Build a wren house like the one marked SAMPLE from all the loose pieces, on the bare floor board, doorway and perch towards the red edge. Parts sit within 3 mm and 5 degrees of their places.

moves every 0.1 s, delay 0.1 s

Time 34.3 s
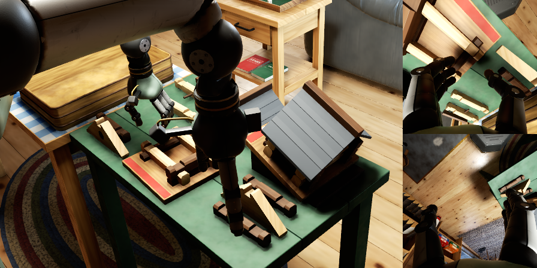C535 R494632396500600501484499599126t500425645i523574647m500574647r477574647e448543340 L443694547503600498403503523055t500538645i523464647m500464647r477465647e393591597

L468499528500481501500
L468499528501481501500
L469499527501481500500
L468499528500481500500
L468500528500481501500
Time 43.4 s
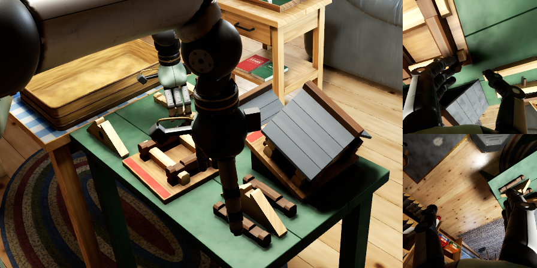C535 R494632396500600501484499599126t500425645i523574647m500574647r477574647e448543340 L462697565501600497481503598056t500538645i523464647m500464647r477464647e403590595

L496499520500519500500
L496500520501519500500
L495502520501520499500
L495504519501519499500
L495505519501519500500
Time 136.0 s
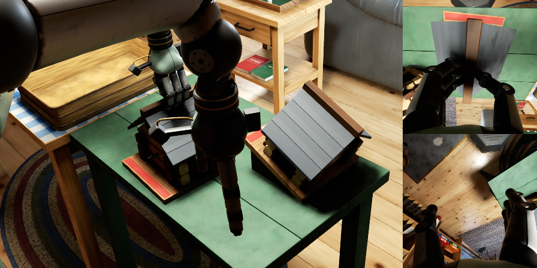C535 R494632396501600501484499599126t500425645i523574647m500574647r477574647e447542341 L463671530503600497441504580014t500516644i523484646m500484646r477484646e421570586

L500504499
hold
hold
hold
hold
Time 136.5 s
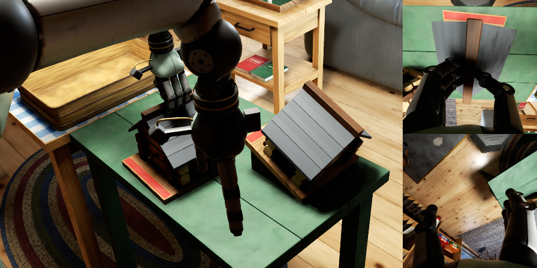C535 R494633396500600501484499599126t500425645i523574647m500574647r477574647e447542341 L463672530503600497441504581014t500516644i523484646m500484646r477484646e421570585

Lt500491497i500506498m500506498r500505498
Lt500499500i500501500m500501500r500501500
L498499500t500501500i500499500m500499500r500499500
hold
L499498500t500500499i500499500m500499500r500499500
Lt500500499i500499500m500499500r500499500
Lt500504500i500495500m500495500r500495500
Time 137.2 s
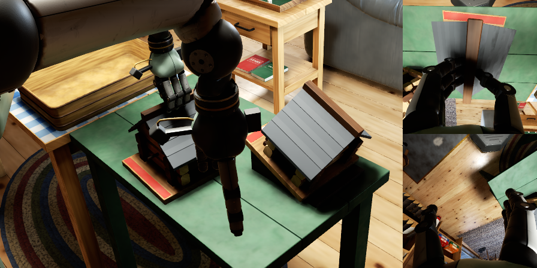C535 R494633396500600501484499599126t500425645i523574647m500574647r477574647e447542341 L463672530503600497441504580019t500519644i523482646m500482647r477482646e421570586

L499497500t500510500i500491500m500491500r500491500
L499493500t500514501i500488500m500488500r500488500
L498488500t500514501i500488501m500488500r500488501
L494481499t500513501i500488501m500488500r500488501
L489476498i500491500r500492500e492487502
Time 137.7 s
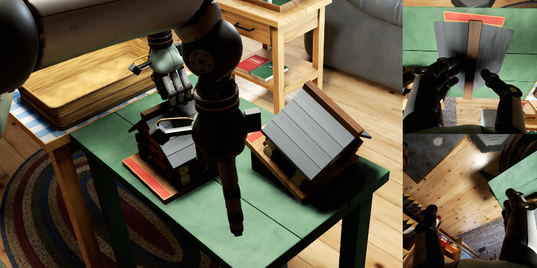C535 R494633396500600501484499599126t500425645i523574647m500574647r477574647e447542341 L462667530503600497441504581049t500534645i523467647m500467647r477467647e419568586

L479477497m500495500e487488505
L469479496t500503500e484492505
L466485495e483496507
L467490495e485498506
L475493496
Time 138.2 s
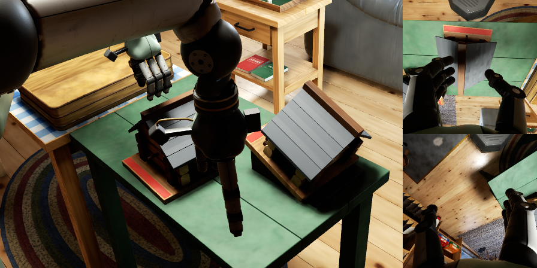C535 R494632396501600501484499599126t500425645i523574647m500574647r477574647e447542341 L447657528504600497441505580059t500539645i523462647m500463647r477462647e410564590

L485496498
L493498499
L497499499
hold
hold
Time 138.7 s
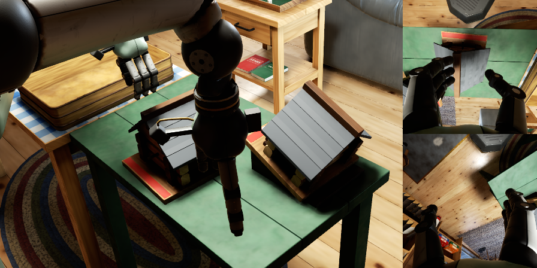C535 R494633396500600501484499599126t500425645i523574647m500574647r477574647e447542341 L443657528503600497441504580059t500539645i523462647m500463647r477462647e408564591

hold
hold
hold
hold
hold
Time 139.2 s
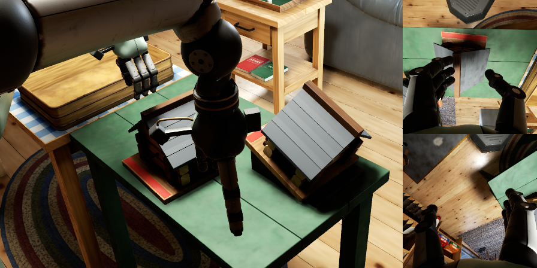C535 R494632396501600501484499599126t500425645i523574647m500574647r477574647e447542341 L443657528503600497441504580059t500539645i523462647m500463647r477462647e408564591

hold
hold
hold
hold
hold
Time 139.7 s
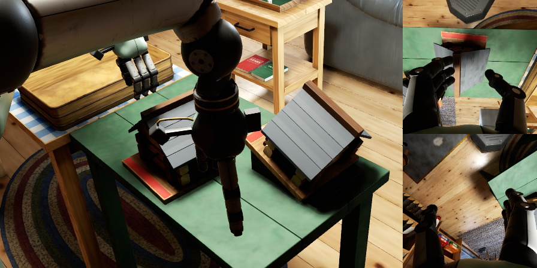C535 R494632396500600501484499599126t500425645i523574647m500574647r477574647e447542341 L443657528503600497441504580059t500539645i523462647m500463647r477462647e408564591

done
